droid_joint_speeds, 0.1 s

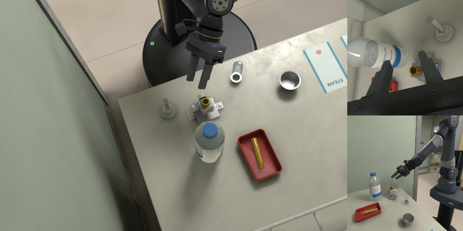R joints 31 16 117 -91 19 -33, 412 -297 166, 42 -64 -64, -87 -10 -48, 46. Torso joints 547. Camera 794 -548 1222, -30 13 -95, 57 82 -7

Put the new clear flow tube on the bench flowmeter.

[0.50, 0.24, 0.12, -1.76, 0.04, -0.01, 0.59, 0.000]
